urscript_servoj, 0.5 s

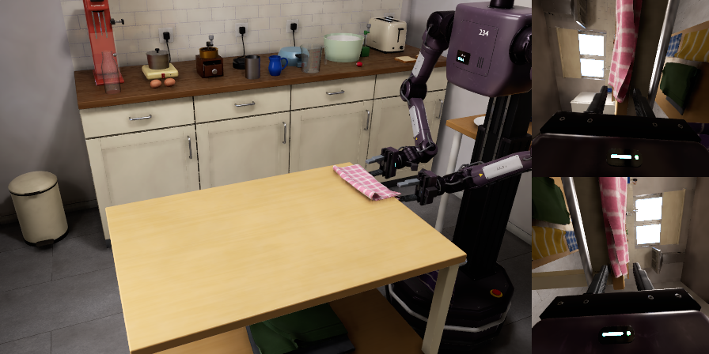R joints 1 23 -76 77 71 5 -54, 433 -92 816, 99 10 -1, 1 0 100, 45. L joints 1 25 -76 78 71 5 -54, 433 103 816, 100 -10 -1, -1 0 -100, 46. Torso joints 789. Base. Camera 1372 1196 1597, -33 -82 -47, -93 38 0
servoj([0.0197, 0.4078, -1.3276, 1.3383, 1.2354, 0.0935, -0.9424]) # right
rq_move(150) # right
servoj([0.0194, 0.4347, -1.3277, 1.3558, 1.2366, 0.0827, -0.9355]) # left
rq_move(147) # left
set_torso([0.789])
set_base([0.000, 0.000, 0.0000])

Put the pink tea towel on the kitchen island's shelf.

servoj([0.0490, 0.3957, -1.3029, 1.3316, 1.1938, 0.0531, -0.9472]) # right
servoj([0.0512, 0.4294, -1.3043, 1.3504, 1.1881, 0.0448, -0.9333]) # left
